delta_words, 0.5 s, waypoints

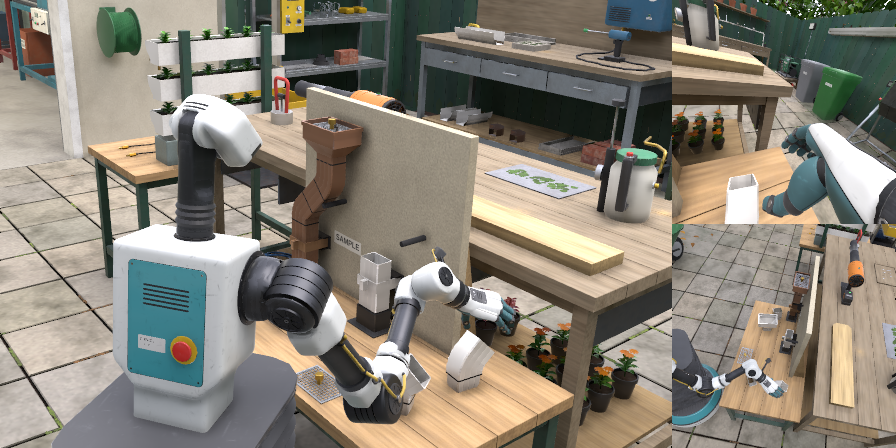R 372 854 1562, 21 89 41, 98 -20 -7, 73, tips 15 3 125, 21 91 126, 4 91 125, -12 93 122, -27 91 109. Base. Camera 1059, 1 37 93, 100 -2 0

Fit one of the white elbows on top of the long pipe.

R left 8 down 5 away 18 tipnear 11 ccw 32 tipright 8 open 3t500498499i500502499m500501500r500500500l499503498
